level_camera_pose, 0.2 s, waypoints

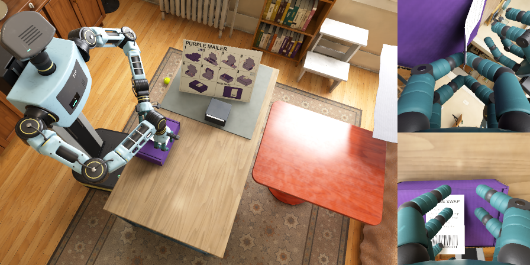R -104 1186 496, 12 99 -6, -37 -1 -93, 31, tips 18 -24 131, 19 24 131, -19 24 131, -19 -24 131. L -193 1190 574, 19 39 -90, 57 -79 -22, 0, tips 19 5 130, 19 -5 130, -19 -4 130, -19 6 130. Base. Camera 2094, 4 90 43, 100 -5 0
R474797374512599494463499407031t500500500i500500500m500500500r500500500 L452797394519539410557421478000t500500500i500500500m500500500r500500500 B500500500

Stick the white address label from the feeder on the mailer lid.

R476801380513599494463500407032t500499500r500500501 L451799394518542411561424476000t499489495i501517491m500518490r500482490
